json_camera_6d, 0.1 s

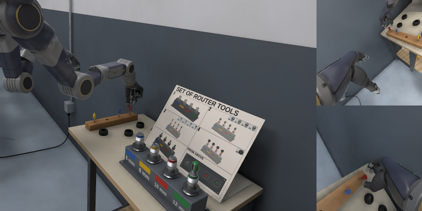R -144 -16 1267, -11 94 33, 37 -27 89, 31, tips 15 24 124, 24 69 125, 6 70 126, -10 40 66, -22 39 59. L -487 -182 1267, -11 94 34, -89 6 -46, 96, tips 15 12 123, 21 -106 124, 4 -106 125, -13 -107 122, -28 -104 102. Base. Camera 529, 11 -93 -34
{"right": {"position": [-0.144, -0.016, 1.267], "rotation": [-0.922, -0.217, 0.319, 0.371, -0.273, 0.888], "gripper": 0.031, "thumb": [0.015, 0.024, 0.124], "index": [0.024, 0.069, 0.125], "middle": [0.006, 0.070, 0.126], "ring": [-0.010, 0.040, 0.066], "little": [-0.022, 0.039, 0.059]}, "left": {"position": [-0.487, -0.182, 1.267], "rotation": [0.450, 0.346, -0.823, -0.887, 0.063, -0.458], "gripper": 0.096, "thumb": [0.015, 0.012, 0.123], "index": [0.021, -0.106, 0.124], "middle": [0.004, -0.106, 0.125], "ring": [-0.013, -0.107, 0.122], "little": [-0.028, -0.104, 0.102]}, "base": [0.000, 0.000, 0.000]}

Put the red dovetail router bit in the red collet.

{"right": {"position": [-0.145, -0.006, 1.270], "rotation": [-0.923, -0.217, 0.319, 0.371, -0.272, 0.888], "gripper": 0.031, "thumb": [0.016, 0.024, 0.124], "index": [0.024, 0.070, 0.125], "middle": [0.006, 0.070, 0.125], "ring": [-0.010, 0.040, 0.066], "little": [-0.021, 0.040, 0.059]}, "left": {"position": [-0.487, -0.182, 1.267], "rotation": [0.450, 0.346, -0.823, -0.887, 0.063, -0.458], "gripper": 0.096, "thumb": [0.015, 0.012, 0.123], "index": [0.021, -0.106, 0.124], "middle": [0.004, -0.106, 0.125], "ring": [-0.013, -0.107, 0.122], "little": [-0.028, -0.104, 0.102]}, "base": [0.000, 0.000, 0.000]}
